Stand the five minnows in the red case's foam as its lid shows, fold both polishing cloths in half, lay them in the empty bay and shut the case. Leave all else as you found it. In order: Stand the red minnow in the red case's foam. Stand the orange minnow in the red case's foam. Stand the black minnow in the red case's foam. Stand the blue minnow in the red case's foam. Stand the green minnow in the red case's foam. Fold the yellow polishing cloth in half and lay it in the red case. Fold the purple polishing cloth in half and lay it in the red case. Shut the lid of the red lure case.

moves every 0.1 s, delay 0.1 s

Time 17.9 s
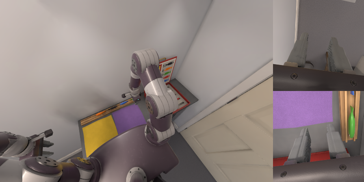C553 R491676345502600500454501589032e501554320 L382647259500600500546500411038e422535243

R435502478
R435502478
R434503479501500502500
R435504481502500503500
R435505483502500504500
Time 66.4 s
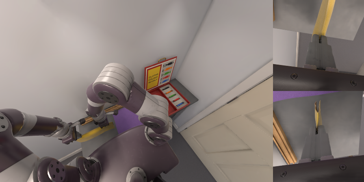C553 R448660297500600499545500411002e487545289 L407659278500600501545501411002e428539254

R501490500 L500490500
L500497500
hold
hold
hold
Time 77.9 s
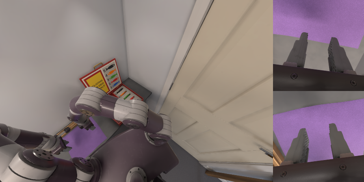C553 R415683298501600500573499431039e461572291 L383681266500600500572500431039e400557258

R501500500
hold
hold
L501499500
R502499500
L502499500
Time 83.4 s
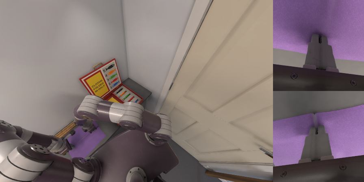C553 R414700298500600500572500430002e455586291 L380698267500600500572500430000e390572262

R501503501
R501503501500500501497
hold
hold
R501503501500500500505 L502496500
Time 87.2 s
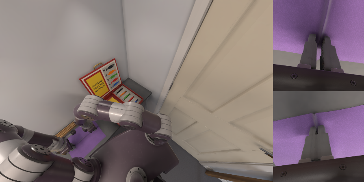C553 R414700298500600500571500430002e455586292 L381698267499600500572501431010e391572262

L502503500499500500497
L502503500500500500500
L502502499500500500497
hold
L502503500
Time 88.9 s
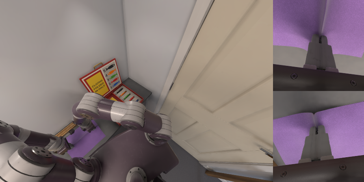C553 R415690298499600501571501429002e460576290 L382688267500600500570500429003e399561258

R502453499 L501454500
R502454500 L501454500
R503455500500501499500 L501456501500501499500
R509458502500506499500 L502459508500506499500
R517463503500512499500 L504464518500512500500
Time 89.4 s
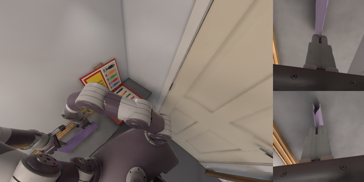C553 R415667298499600501570501428002e468561289 L382665267500600501569500428003e413545252

R525478505499518499500 L507478528500519500500
R529492507499523500500 L508491536500523500500
R529500507500526500500 L510499541500526499500
R528502506500526499500 L512501542501526499500
R527502504500526499500 L514502542501527500500
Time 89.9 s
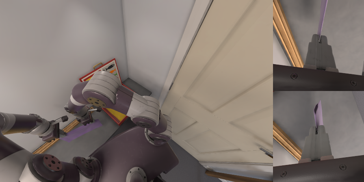C553 R426659300499600500543501410002e476553290 L385657282500600499542499409003e417544257

R526502503500526500500 L516502542501527500500
R525502503500526500500 L518502544501527500500
R522502503500526500500 L520502544501526500500
R519502504500526499500 L522502544501526499500
R517502504500525499500 L524502543501526499500
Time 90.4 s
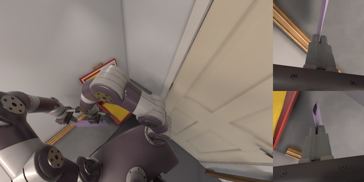C553 R438660302499600500496500400002e483549291 L393659304500600499496499400003e419548269

R516502504500526500500 L526502543501527499500
R515502504500526500500 L527501542501527500500
R512502504500525500500 L528501540501526500500
R509502504500523500500 L528502536501524499500
R507501504500518500500 L523501529501519499500
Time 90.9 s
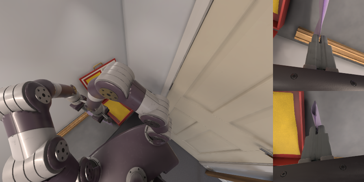C553 R446662305500600500448500415002e486548292 L407660328500600499448499415003e426555284

R505500503500512500500 L517501519501513500500
R502500501500506500500 L509500509501507500500
L504499503
hold
hold
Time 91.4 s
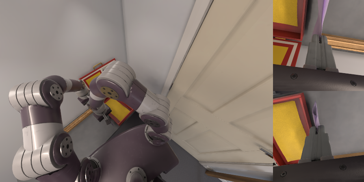C553 R447662306500600500435500424002e486547293 L413661335500600500434500425003e428556286

hold
hold
hold
hold
hold
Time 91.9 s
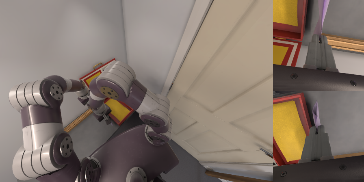C553 R447662306500600500435500424002e486548293 L413661335500600500434500424003e428556286

hold
hold
hold
hold
hold
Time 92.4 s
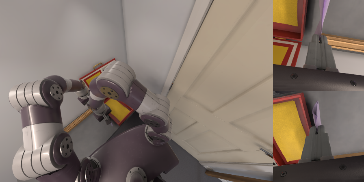C553 R447662306500600500435500424002e486548293 L413661335500600500434500424003e428556286

hold
hold
hold
hold
hold
hold
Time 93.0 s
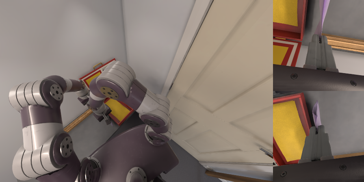C553 R447662306500600500435500424002e486548293 L413661335500600500434500424003e428556286

R501499500500501500500
R503501502 L502501501
R508506507 L508506507
R514511514500501501500 L513511514
R518514519 L517514519
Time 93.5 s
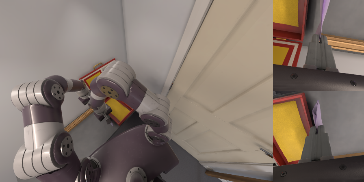C553 R449664308500600500435500424002e486548294 L414662337500600500435500424003e429558288

R519516521 L519516521
R519516521 L519516520
R519516520 L519516519
R519517519 L518516519
R518517519 L518517519
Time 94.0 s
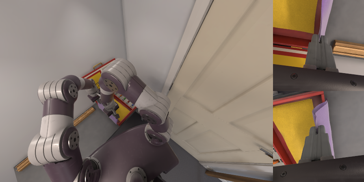C553 R459673319499600499434499425002e486553304 L424671348500600499435499424003e434569298

R517516519 L517516519
R516516518 L516516518
R515515517 L515515516
R515515515 L515514515
R514514514 L514514514
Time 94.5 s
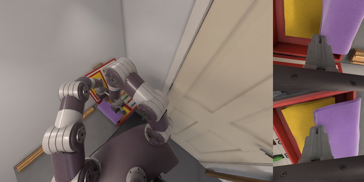C553 R467682328499600499434499425002e487559314 L432680357500600499435499424003e438579305

R513514514 L513514513
R512513513 L511513512
R510513512 L510513512
R509513510 L510514510
R509513509 L509513509
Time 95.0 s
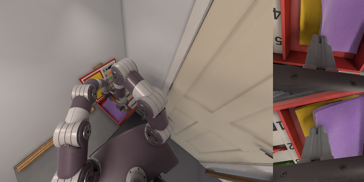C553 R473689336499600500434499425002e488565321 L439688365500600499435499424003e441590309

R508512508 L508512508
R507510506 L506510506
R504505503 L503505503
R501501501500500500517 L501501500501500500517
R500499499
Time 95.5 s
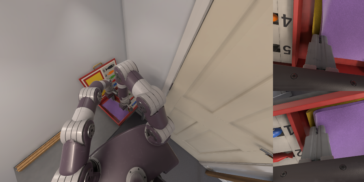C554 R476694339499600500434499425003e488569325 L442693368500600500434500424003e443596311

hold
hold
hold
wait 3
R499499498 L499499498
hold
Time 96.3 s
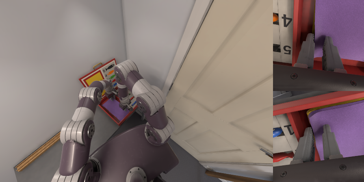C553 R477694339499600500434499425019e488569325 L442693368500600500434500424020e443595311

R499499498
hold
hold
R500486499 L500489499
R499472500 L500477498
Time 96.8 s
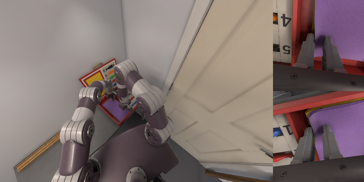C554 R476693338499600499434499425019e489567324 L441691368500600500434500424020e443594311

R498459500501499500500 L497464493
R498451501501498500500 L492460486
R495445504503493501500 L483466471
R492443508506487502497 L475478457
R487439513510479503500 L470484449
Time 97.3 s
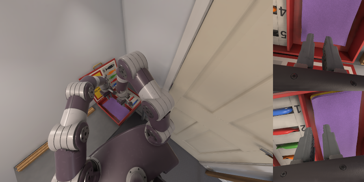C553 R474667341497600505442502419018e499549312 L435675357500600501434501424020e439575302

R484437517513472504500 L469486446
R482435520515468505500 L470485445
R480436522516466506500 L472484445
R477436525518466505500 L475482445
R474438527520466504500 L477481445
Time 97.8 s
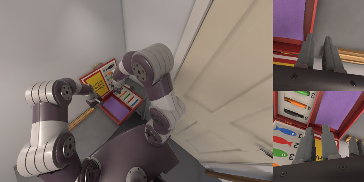C553 R463635353479595525493524403016e512537297 L420668330500600502434501424020e431557286

R470441531522467503500 L479480444
R467445534524468503500 L481480444
R463449537526470503500 L482480446
R461453539527471502500 L483482450
R459462540526474502500 L487486461
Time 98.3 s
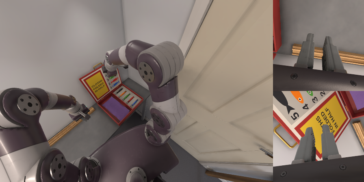C553 R445607372455578543540561432016e513536297 L410658303500600502435501424020e428544265

R460474539523478502500 L491490473
R468493531515487502500 L495494486
R478506520507495502500 L498498495499500500500
R489507509
R497502502 L501499498
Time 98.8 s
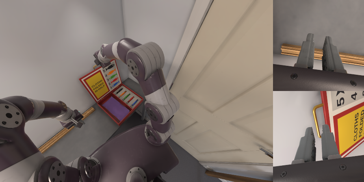C553 R431604385445568549551574456016e506540305 L407655295500600501435501424020e429542260

hold
hold
hold
hold
R500500500 L500500501
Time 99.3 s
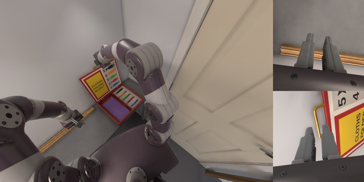C553 R431604386444567549551574456016e505541306 L407655295500600500435500424020e429542260

R501500500
hold
hold
hold
R497503503500499500500
R493508507
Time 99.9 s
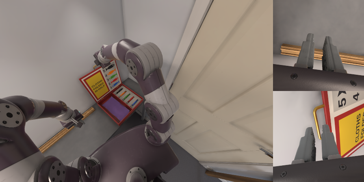C553 R431604386444567549551574456016e505542307 L407655296500600500435500424020e428542260

R492510508
R492509507499500501500
R494506505
R496504503
R498502501
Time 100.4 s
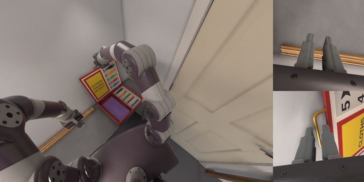C553 R427609390444567548551574456016e501545311 L407655296500600500435500424020e429542260

hold
hold
hold
R500499499501500500496
hold
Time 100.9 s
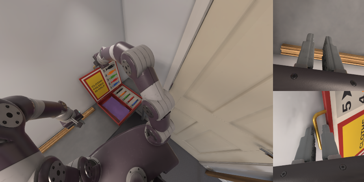C553 R426610390443567548551574456014e501545312 L407655296500600500435500424020e429542260

R501499499500500500497
hold
R501499500500500500497
hold
hold
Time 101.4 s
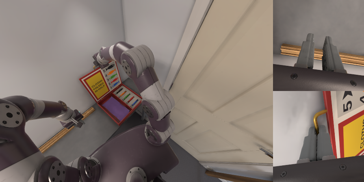C553 R426610390443567548550574456006e501546312 L407655296500600500435500424020e429542260

hold
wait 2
R507499495500500498500
R513499489499500496500
R522499482497499494500
R530500476495499492500
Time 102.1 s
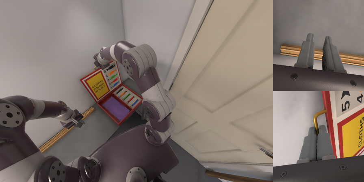C553 R429609388445569547552572454006e502544310 L407655296500600500435500424020e429542260

R539503468493499490500
R545507463492500488500
R549513460491500487500
R551518459490500486500
R550524459489500486500
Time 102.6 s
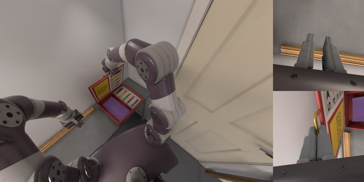C553 R453614368460585535564553444006e514536296 L407655296500600500435500424020e428542261

R548528461489500486500
R547534463488500486500
R544538465488500487500
R541543467489500487500
R538547470489501487500e493503511
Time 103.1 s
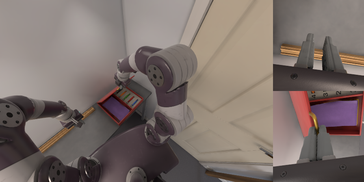C553 R476632348481597517574525437006e519535291 L407655296500600500435500424020e428542261

R535551473488501487500e487506521
R532554476489501488500e482511528
R527556480491501490500e480517532 L501500501
R522556484495501494500e479522534
R517553488497501497500e481525534
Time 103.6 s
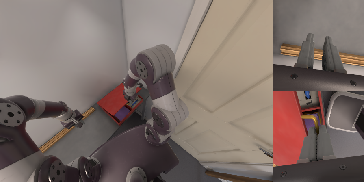C553 R491661335500600502577501436006e510542306 L407656296500600501435500424020e428542261

R513550491e482527534
R509543494e484527532
R506536496500502500500e486526527
R504527498e491522518 Le500500500
R503519499e495517511 Le500499500
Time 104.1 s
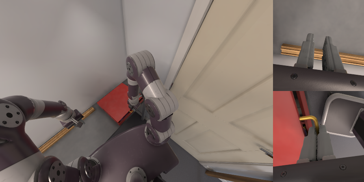C553 R496682331500600501577500436006e503555320 L407655296500600501435500424020e429542260

R503513499e498513506 Le500499501
R502510500
R502507500
R502504500
R502502500
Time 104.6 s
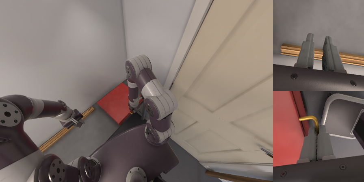C553 R496687331500600500577500436006e502560322 L407654296500600500435500424020e429541260

R502502500
R502502500
R502504500
hold
hold
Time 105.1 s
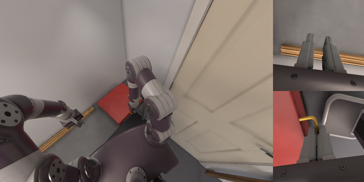C553 R496688332500600501577500436006e502561322 L407654296500600500435500424020e429541261

hold
R501499500500500500500
hold
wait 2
R501499499500500500500
hold
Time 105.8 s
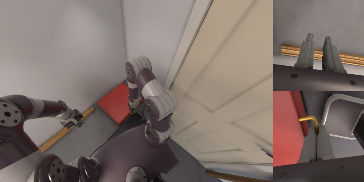C553 R496688331500600501577501436006e502560322 L407654296500600500435500424020e428541260

hold
hold
R501499499500500500515
R501499499500500500508
hold
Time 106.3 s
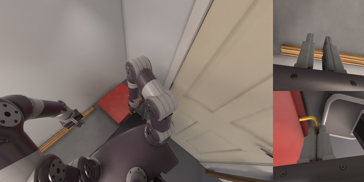C553 R496688331500600501577500437019e502560321 L407654296500600500435500424020e428541260

hold
R500498500500501500500
R501491499500502500500
R501481499500502500500
R501469499
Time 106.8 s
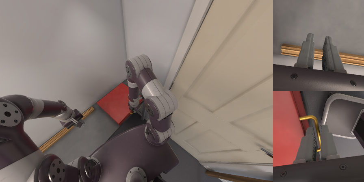C553 R496684331500600501576500435014e502557320 L407654296500600500435500424020e428541260

R500461499e511467482 Le500501500
R497456501e516467473
R494456504499500500533
R494463505
R495474504
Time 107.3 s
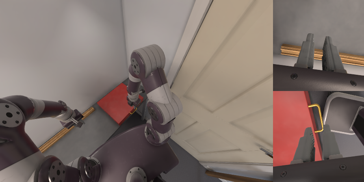C553 R494663333500600501576501435047e510542308 L407655296500600500435500424020e428542260

R497487502
hold
hold
hold
hold
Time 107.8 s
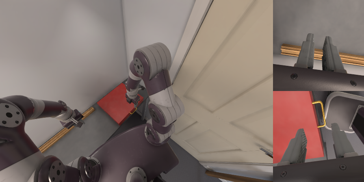C553 R493660334500600500576500435047e511541306 L407655296500600500435500424020e428542260

hold
hold
hold
hold
R500499499
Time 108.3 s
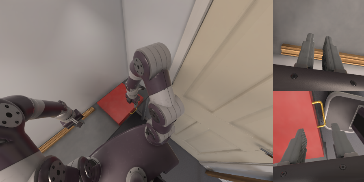C553 R493660334500600500576500435047e511541306 L407655296500600500435500424020e428542260

hold
